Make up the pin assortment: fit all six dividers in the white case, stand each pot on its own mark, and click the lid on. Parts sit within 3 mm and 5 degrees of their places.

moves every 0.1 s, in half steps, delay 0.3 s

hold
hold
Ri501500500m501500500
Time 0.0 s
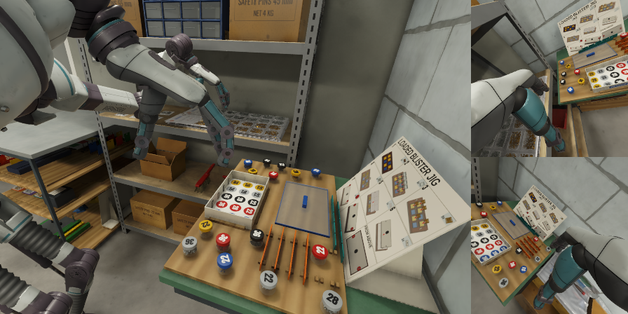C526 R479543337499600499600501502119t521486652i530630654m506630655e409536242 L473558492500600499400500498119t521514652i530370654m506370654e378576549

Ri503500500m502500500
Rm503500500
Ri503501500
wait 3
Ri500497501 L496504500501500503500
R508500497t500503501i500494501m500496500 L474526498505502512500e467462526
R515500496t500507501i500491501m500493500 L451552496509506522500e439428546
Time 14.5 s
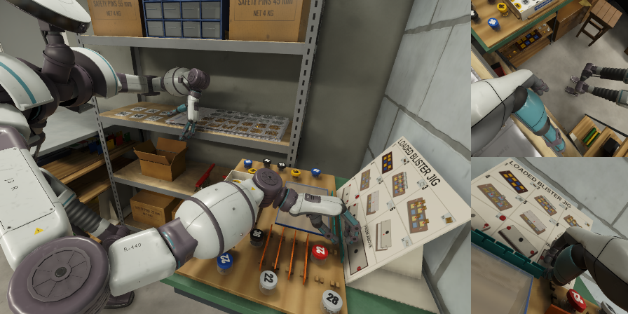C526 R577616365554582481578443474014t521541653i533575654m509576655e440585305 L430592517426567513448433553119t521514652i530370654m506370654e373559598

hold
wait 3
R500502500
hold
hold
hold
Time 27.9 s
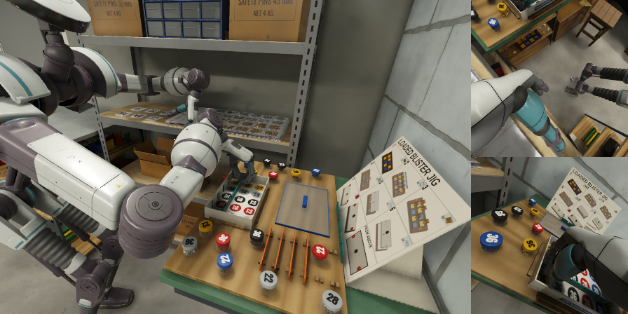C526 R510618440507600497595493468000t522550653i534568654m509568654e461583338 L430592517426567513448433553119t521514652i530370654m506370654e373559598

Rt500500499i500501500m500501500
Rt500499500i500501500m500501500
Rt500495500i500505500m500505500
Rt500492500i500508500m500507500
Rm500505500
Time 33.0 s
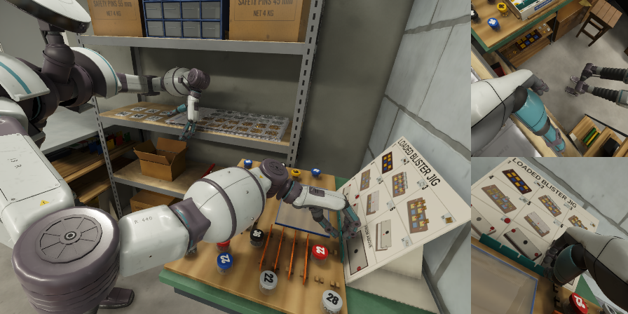C526 R577616368547587484582451472008t522545652i534573654m509573654e446571305 L430592517426567513448433553119t521514652i530370654m506370654e373559598

R497508501
R497508501
R497506501m500501500
hold
R497504501t500499501
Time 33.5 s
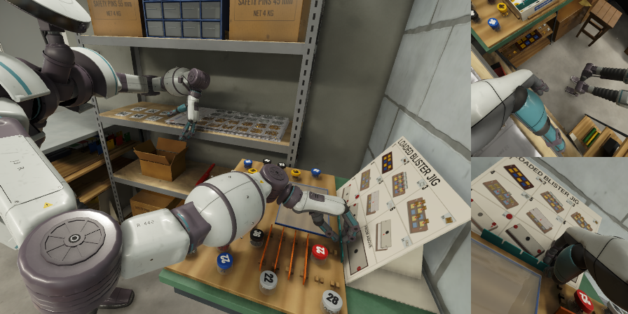C526 R578619368547587484582450472007t521545653i534573654m509572654e446573306 L430592517426567513448433553119t521514652i530370654m506370654e373559598

Rt500498501
Rt500497501
Rt500496501
Rt500495501
hold
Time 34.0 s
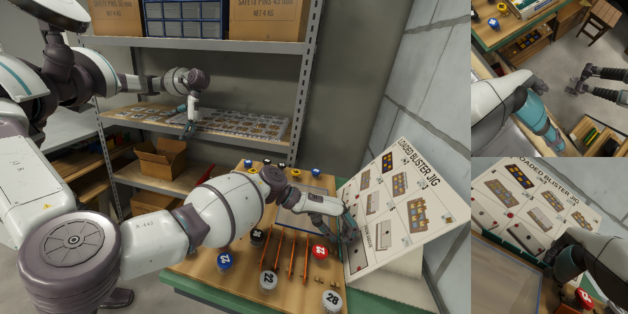C526 R577620368547587484582450472007t521545653i534573654m509573654e446573305 L430592517426567513448433553119t521514652i530370654m506370654e373559598

Rt500494501
hold
Rt500494501
Rt500493501
Rt500493502
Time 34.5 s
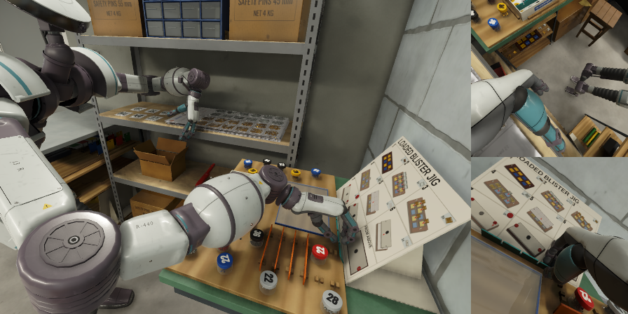C526 R577620368547587484582450472008t521545653i534573654m509573654e446573305 L430592517426567513448433553119t521514652i530370654m506370654e373559598

hold
Rt500493502
hold
hold
Rt500492502
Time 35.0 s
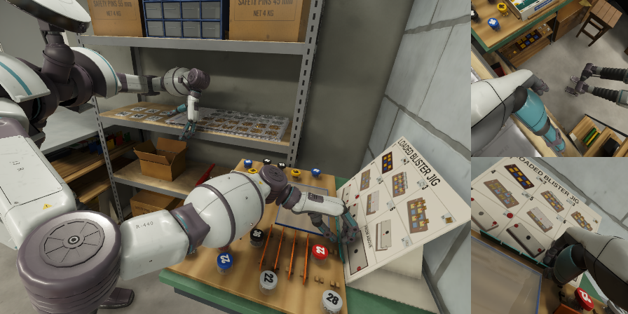C526 R577620368547587484582450472009t521544653i534573654m509573654e446573305 L430592517426567513448433553119t521514652i530370654m506370654e373559598

Rt500493502
Rt500501501i500497500m500496500
R499508502t500504500i500495500m500495500
Rt500505500m500495500
R500508500t500505500i500495500m500495500
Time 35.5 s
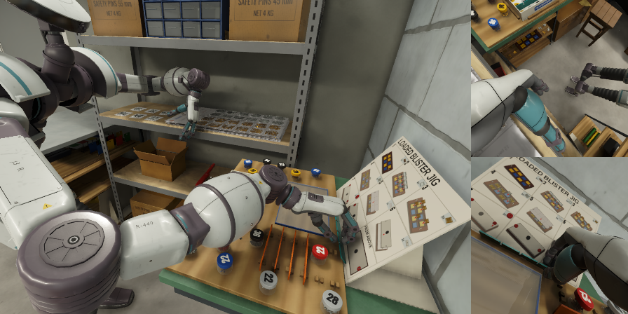C526 R577620368547587484582450472009t521544653i534573654m509573654e446573305 L430592517426567513448433553119t521514652i530370654m506370654e373559598

Rt501500500m500499500
Rt501508497i499496498m499496497
Rt502516493i498492496m499492495
Rt503523491i497490495m499489494
Rt503521492
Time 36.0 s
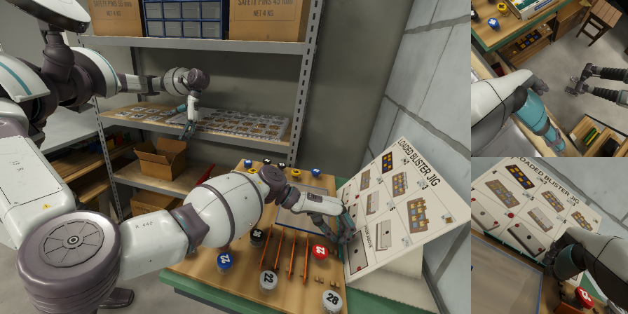C526 R577620369547587484582450472000t521548653i534568655m509569655e446573305 L430592517427567512448433553119t521514652i530370654m506370654e373559598

hold
hold
R503502499501500503500t502514495i499493498m499493497
R506500501503500508500t500504499i500498499m500498499
R507500499504500511500t500499500i500501500m500501500
R507500499504500511500
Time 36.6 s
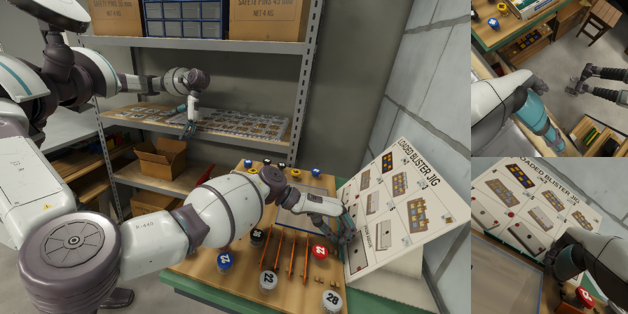C526 R577621369547587484582451472000t521550652i533568654m509568654e446574306 L430592517426567513448433553119t521514652i530370654m506370654e373559598

R505502498503500508500t500499500i500501500m500501500
R505502498502500505500t500499500i500501500
R505502498500500504500t500498500i500502500m500502500
Rt501497500
hold
